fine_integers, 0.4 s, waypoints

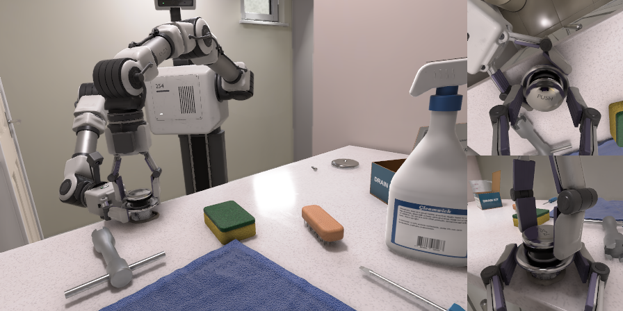R 721 161 25, 31 95 0, 95 -31 0, 71. L 721 161 58, 0 0 -100, -33 95 0, 59. Camera 1187 478 262, -94 -23 -26, -22 97 -6
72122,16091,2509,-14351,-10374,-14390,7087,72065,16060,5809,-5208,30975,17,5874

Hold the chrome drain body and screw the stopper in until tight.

72122,16086,2534,-14344,-10371,-14395,6112,72073,16069,5794,-18114,25666,-13,5877
